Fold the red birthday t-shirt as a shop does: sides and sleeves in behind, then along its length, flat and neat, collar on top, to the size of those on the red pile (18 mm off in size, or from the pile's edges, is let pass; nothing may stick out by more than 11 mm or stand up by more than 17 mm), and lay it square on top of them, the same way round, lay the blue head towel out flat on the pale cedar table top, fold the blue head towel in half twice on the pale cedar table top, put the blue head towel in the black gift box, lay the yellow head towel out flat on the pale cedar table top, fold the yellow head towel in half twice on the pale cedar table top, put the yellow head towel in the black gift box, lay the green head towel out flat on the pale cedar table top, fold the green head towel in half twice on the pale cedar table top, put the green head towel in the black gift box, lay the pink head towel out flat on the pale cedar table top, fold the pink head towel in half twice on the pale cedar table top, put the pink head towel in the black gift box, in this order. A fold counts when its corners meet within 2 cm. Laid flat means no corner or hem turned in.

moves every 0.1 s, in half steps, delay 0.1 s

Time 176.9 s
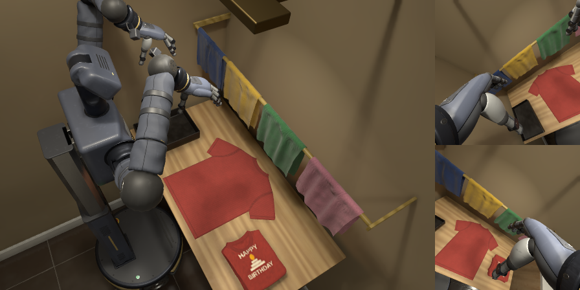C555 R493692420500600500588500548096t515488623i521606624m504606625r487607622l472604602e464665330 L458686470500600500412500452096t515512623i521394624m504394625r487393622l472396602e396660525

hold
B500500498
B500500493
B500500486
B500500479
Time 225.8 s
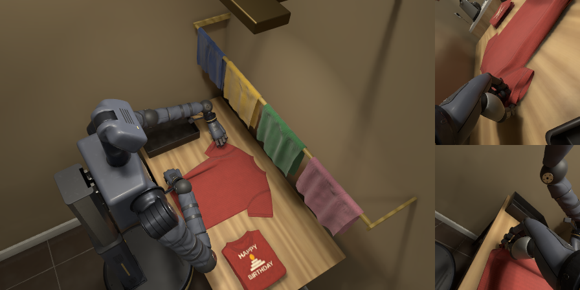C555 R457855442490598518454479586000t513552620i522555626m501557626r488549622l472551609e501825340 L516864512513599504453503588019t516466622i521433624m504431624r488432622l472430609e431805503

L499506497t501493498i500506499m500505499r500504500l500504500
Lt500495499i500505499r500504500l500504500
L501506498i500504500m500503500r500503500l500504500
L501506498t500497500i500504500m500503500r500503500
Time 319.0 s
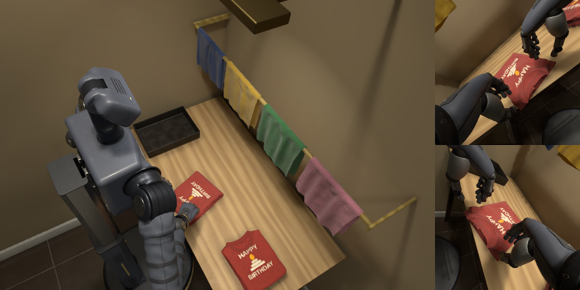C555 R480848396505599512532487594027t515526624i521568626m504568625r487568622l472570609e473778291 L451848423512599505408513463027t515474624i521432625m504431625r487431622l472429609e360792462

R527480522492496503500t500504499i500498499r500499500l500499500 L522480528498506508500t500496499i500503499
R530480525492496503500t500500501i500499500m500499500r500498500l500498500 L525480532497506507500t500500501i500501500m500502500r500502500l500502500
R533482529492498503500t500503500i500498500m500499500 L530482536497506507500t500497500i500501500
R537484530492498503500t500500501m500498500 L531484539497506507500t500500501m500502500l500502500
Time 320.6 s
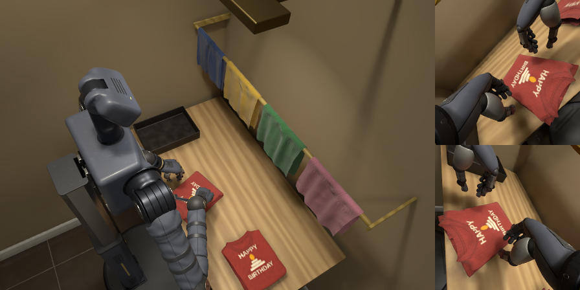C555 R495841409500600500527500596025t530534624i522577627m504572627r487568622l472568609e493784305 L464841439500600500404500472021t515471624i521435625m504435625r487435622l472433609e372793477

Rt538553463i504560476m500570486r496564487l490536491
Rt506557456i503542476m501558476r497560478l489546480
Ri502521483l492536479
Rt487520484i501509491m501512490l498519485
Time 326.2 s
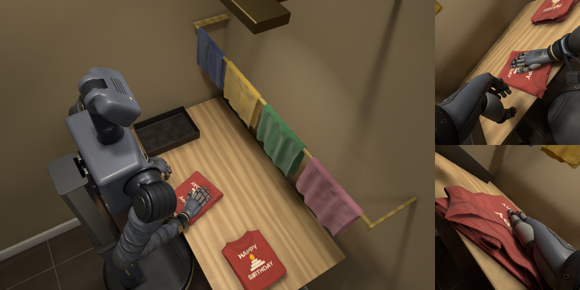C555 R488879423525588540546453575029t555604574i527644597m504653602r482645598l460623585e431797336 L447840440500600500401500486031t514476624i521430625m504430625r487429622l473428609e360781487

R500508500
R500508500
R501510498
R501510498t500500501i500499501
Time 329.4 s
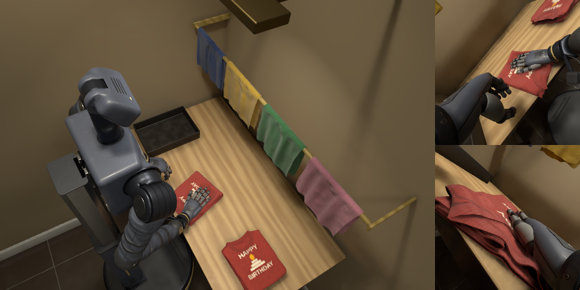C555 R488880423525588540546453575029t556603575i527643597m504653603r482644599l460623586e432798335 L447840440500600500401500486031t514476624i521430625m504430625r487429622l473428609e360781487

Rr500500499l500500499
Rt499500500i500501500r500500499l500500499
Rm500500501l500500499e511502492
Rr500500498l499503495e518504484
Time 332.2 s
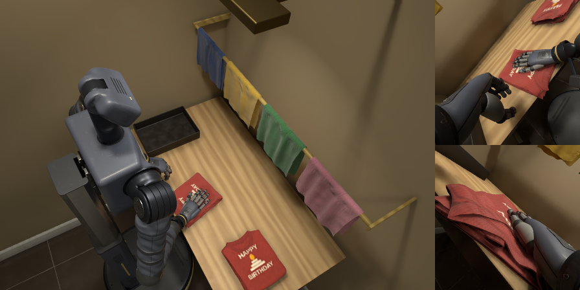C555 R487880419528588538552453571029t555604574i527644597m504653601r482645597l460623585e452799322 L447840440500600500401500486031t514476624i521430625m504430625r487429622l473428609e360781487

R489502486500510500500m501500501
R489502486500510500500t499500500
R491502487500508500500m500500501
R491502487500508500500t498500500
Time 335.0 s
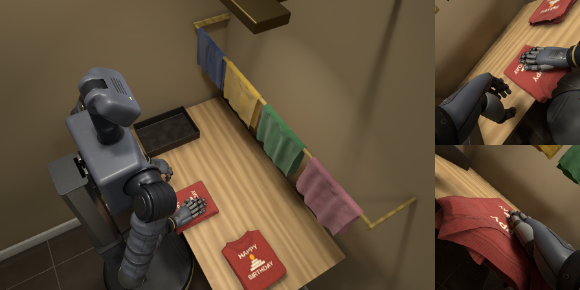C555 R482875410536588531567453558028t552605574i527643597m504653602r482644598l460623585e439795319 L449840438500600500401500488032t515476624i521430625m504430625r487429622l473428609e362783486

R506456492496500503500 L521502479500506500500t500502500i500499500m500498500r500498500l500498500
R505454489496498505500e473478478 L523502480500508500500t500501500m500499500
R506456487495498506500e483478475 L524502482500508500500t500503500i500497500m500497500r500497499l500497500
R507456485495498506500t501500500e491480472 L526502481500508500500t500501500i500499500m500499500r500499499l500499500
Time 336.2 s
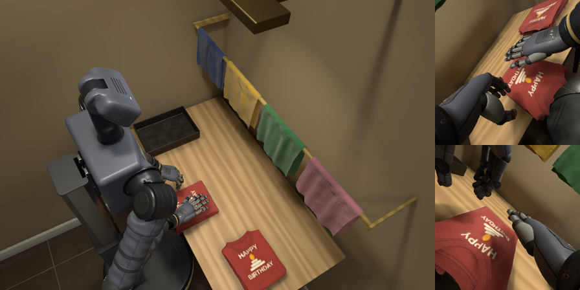C555 R484856403527593525569463562029t555604574i527643597m504653602r482645597l460623585e430785308 L461841430500600500400500499041t515481624i521425625m504425626r487424621l472423609e374792481

R500500496502500496500
R496498489503498495500
R491498482505498494500
R488498479509498491500e503486479
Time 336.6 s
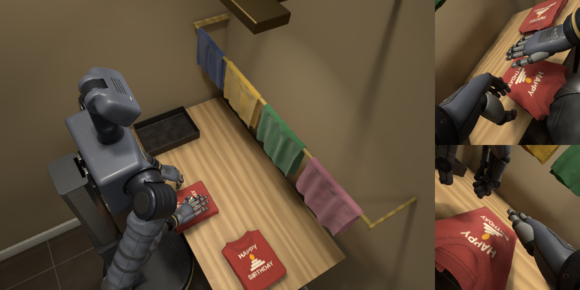C555 R483856402530592527567460562029t555604574i527643597m504653602r482645597l460623585e430784307 L460841430500600500400500499041t515481624i521425625m504425626r487424621l472423609e374792481

R483500475512498488500e523488469
R480500473513496486500
R479500470513496486500
R479500470513496486500
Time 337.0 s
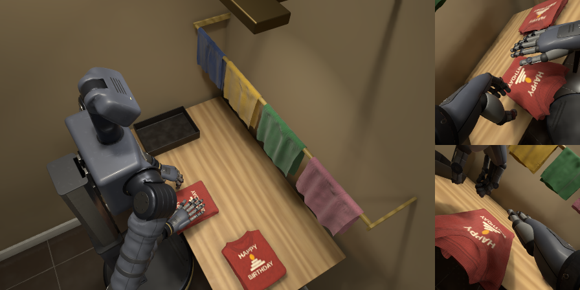C555 R480855397537586535562449560029t555604574i527643597m504653602r482645597l460623585e435781300 L460841430500600500400500499041t515481624i521425625m504425626r487424621l472423609e373792481

R478502472516496485500
R475502473516496485500
R473504472513496486500
R473506472513496486500
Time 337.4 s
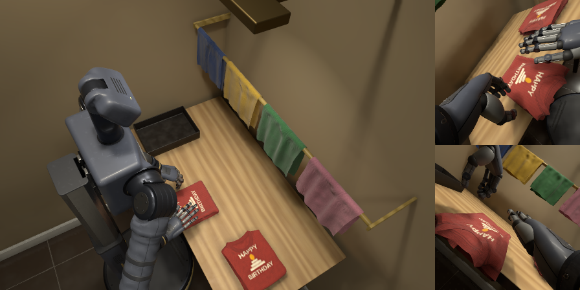C555 R474855390546576546553435554029t555604574i527643597m504653602r482645597l460623585e444781295 L460841430500600500400500499041t515481624i521425625m504425626r487424621l472423609e373792481

R473506472513496486500
R472508474513496486500
R475508477512496488500
R477508483511496492500
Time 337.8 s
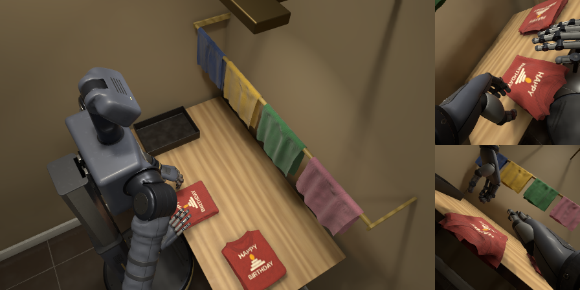C555 R468856385551566555544425549029t555604574i527643597m504653602r482645597l460623585e446782297 L460841430500600500400500499041t515481624i521425625m504425626r487424621l472423609e373792481

R482506487508498493500
R486504491504498495500
R494502495
R499500497500500500500
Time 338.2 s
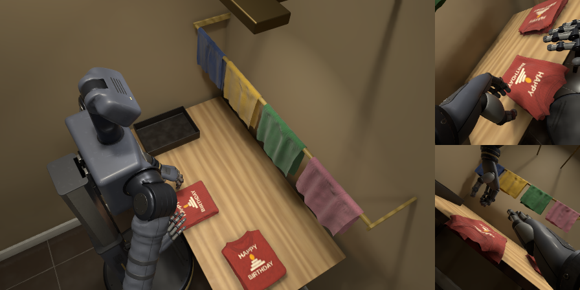C555 R466857383553562558541421546029t555604574i527643597m504653602r482645597l460623585e446783298 L460841430500600500400500499041t515481624i521425625m504425626r487424621l472423609e373792481

hold
hold
hold
Rt510493504i499496505m500498503r500499501
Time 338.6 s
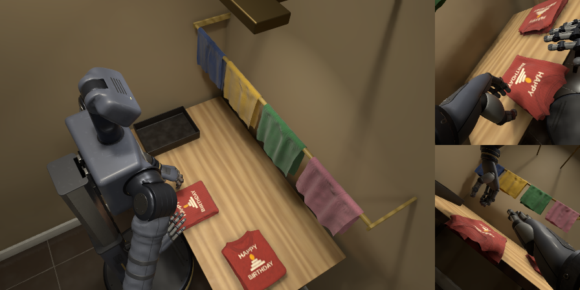C555 R466857383553562558541421546029t555604574i527643597m504653602r482645597l460623585e446783298 L460841430500600500400500499041t515481624i521425625m504425626r487424621l472423609e373792481

Rt523469520i497489512m500487512r501494506l501499502
Rt515439538i495474521m500475518r503484514l503495507
Rt481415545i495472519m499463518r504477517l507489512
Rt441414531i497480512m499471510r504469518l510484515
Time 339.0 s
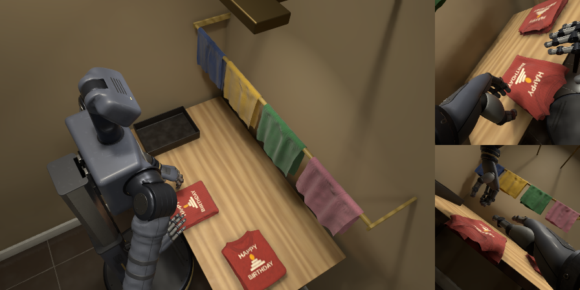C555 R466857383553562558541421546061t572548611i522620617m504628620r485630610l463618591e446783298 L460841430500600500400500499041t515481624i521425625m504425626r487424621l472423609e373792481

Rt445441512m500480505l508490509
Rt465472500i499492504m500490502l504495504
Rt487489497l502496503
Ri500495502l501497502
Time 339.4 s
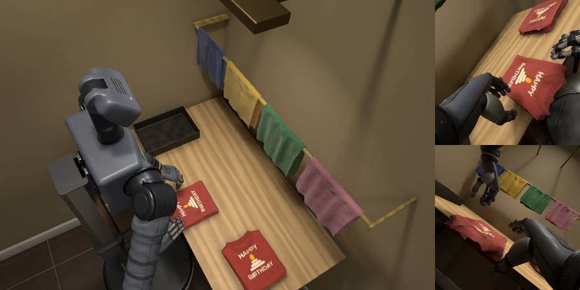C555 R466857383553562558541421546096t516491624i521608623m504607625r487608622l471606601e446783298 L460841430500600500400500499041t515481624i521425625m504425626r487424621l472423609e373792481

Rt499497499r500499500
Lt500501500i500499500m500499500r500499500l500499500
L498502499499500497500
L495502497500500496500t500503500i500498500m500498500r500498500l500497500
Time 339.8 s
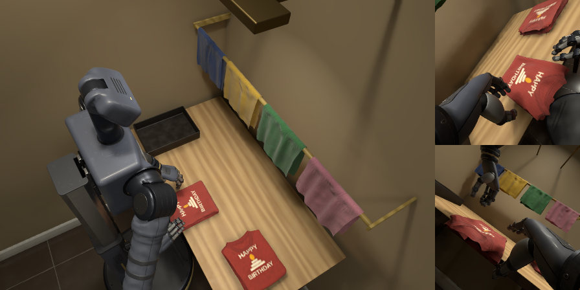C555 R466857383553562558541421546096t515487623i521602625m504606625r487607622l472602603e446783298 L460841430500600500400500499043t515482624i521424625m504424626r487424621l472422609e373792481

L493502497501500494500
L491502496500498491500t500504500i500496500m500496500r500496500l500496500
L487504494500498491500
L485504493501498489500t500503500i500496500m500497500r500496500l500497500
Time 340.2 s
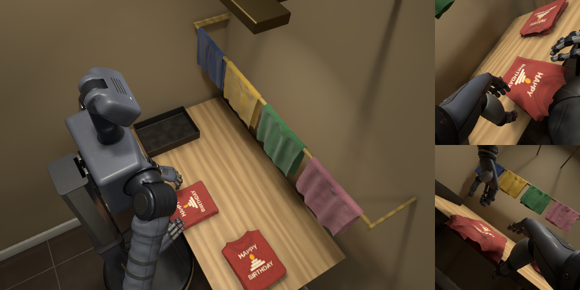C555 R466857383553562558541421546096t515487623i521602625m504606625r487607622l472602603e446783298 L459842429505600500400505499049t515485624i521421625m504421626r487421621l472418609e370791481

L485504493501498487500t500504500i500496500m500497500r500496500l500497500
L485504493500498487500m500497500l500497500
L485504493500498487500t501505500i500496500m500495500r500496500l501498500
L485504493500498487500m500497500l500497500
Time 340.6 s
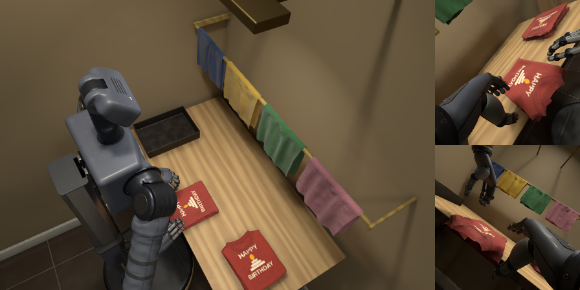C555 R466857383553562558541421546096t515487623i521602625m504606625r487607622l472602603e446783298 L456842427514599500401514497057t514489624i521417625m504417626r487417621l472414609e364789479

L485504493501498487500t500505500i500495500m500495500r501495500l501498500
L485504493501498487500t500503500i500497500m500497500r501497500l500497500
L487504494501498489500t500504500i500496500m500496500r500496500l500497499
L489504495500498491500t500503500m500497500r500497500l500496499
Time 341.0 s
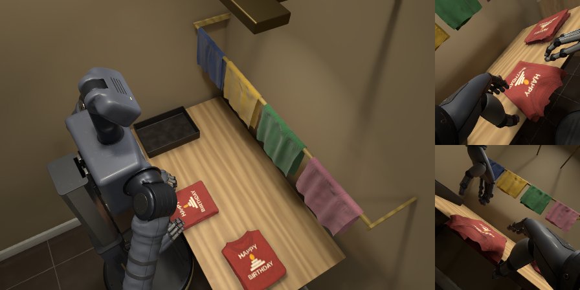C555 R466857383553562558541421546096t515487623i521602625m504606625r487607622l472602603e446783298 L453843426524597501403524496067t515494624i521412625m504412626r488411621l473410609e357786476

L493504497499498493500t500503500i500497500
L495502497500500496500
Lr500499500
hold
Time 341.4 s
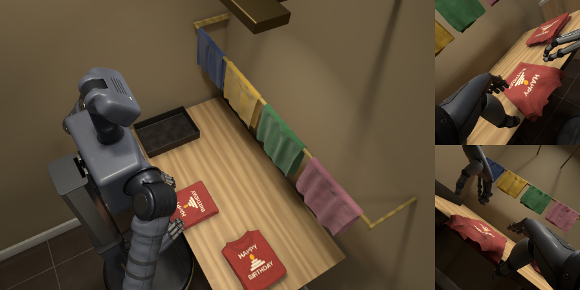C555 R466857383553562558541421546096t515487623i521602625m504606625r487607622l472602603e446783298 L452844425527596501404527495072t515497624i522409625m503410626r488409621l473408608e356785475

hold
hold
hold
hold
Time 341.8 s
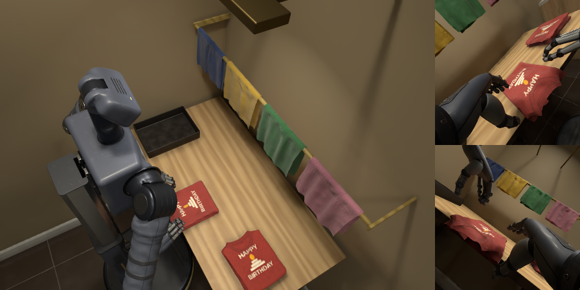C555 R466857383553562558541421546096t515487623i521602625m504606625r487607622l472602603e446783298 L452844425527596501404527496072t515497624i522409625m503410626r488409621l473408608e355785475

hold
hold
hold
hold
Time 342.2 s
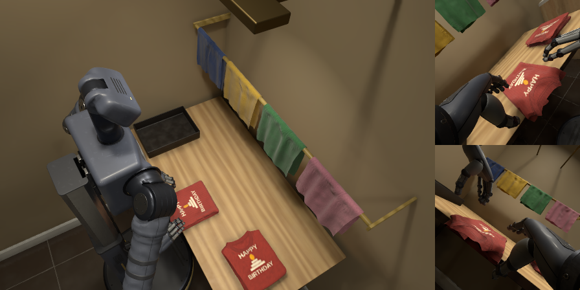C555 R466857383553562558541421546096t515487623i521602625m504606625r487607622l472602603e446783298 L452844425527596501404527495072t515497624i522409625m503410626r488409621l473408608e355785475

hold
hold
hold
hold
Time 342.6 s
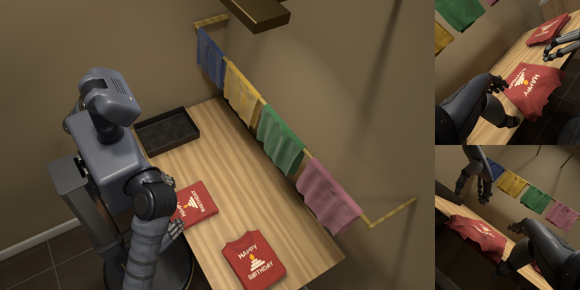C555 R466857383553562558541421546096t515487623i521602625m504606625r487607622l472602603e446783298 L452844425527596501404527495072t515497624i522409625m503410626r488409621l473408608e355785475

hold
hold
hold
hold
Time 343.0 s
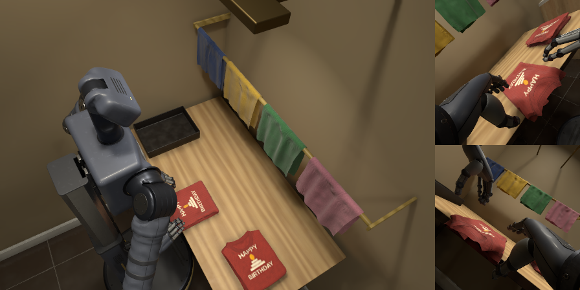C555 R466857383553562558541421546096t515487623i521602625m504606625r487607622l472602603e446783298 L452844425527596501404527495072t515497624i522409625m503410626r488409621l473408608e355785475

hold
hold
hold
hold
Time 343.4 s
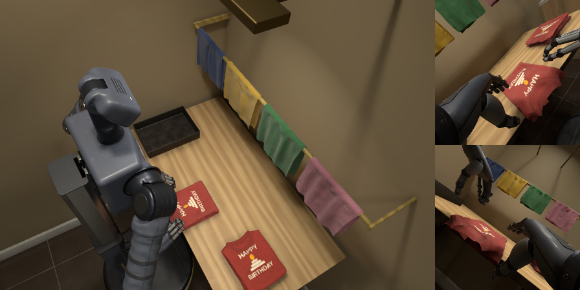C555 R466857383553562558541421546096t515487623i521602625m504606625r487607622l472602603e446783298 L452844425527596501404527495072t515497624i522409625m503410626r488409621l473408608e355785475

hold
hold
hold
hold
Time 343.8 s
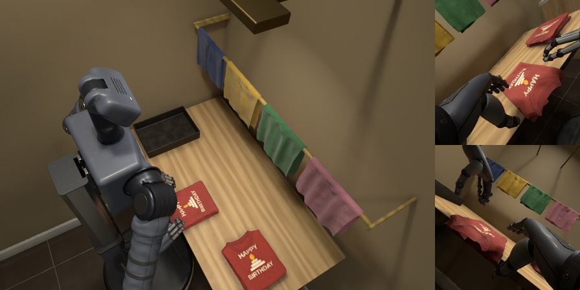C555 R466857383553562558541421546096t515487623i521602625m504606625r487607622l472602603e446783298 L452844425527596501404527495072t515497624i522409625m503410626r488409621l473408608e355785475

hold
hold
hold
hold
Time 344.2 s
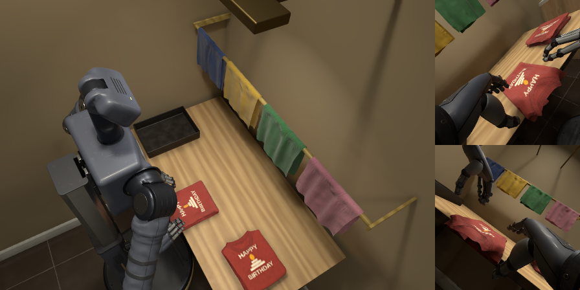C555 R466857383553562558541421546096t515487623i521602625m504606625r487607622l472602603e446783298 L452844425527596501404527495072t515497624i522409625m503410626r488409621l473408608e355785475

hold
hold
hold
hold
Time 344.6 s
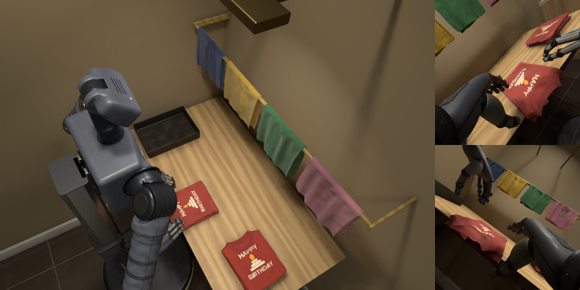C555 R466857383553562558541421546096t515487623i521602625m504606625r487607622l472602603e446783298 L452844425527596501404527495072t515497624i522409625m503410626r488409621l473408608e355785475

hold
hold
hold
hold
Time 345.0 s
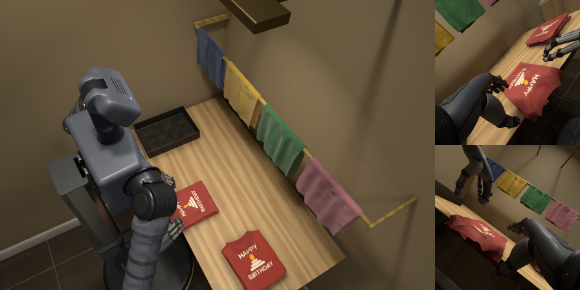C555 R466857383553562558541421546096t515487623i521602625m504606625r487607622l472602603e446783298 L452844425527596501404527495072t515497624i522409625m503410626r488409621l473408608e355785475

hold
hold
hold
L500502500500498496500m501499500l500499500
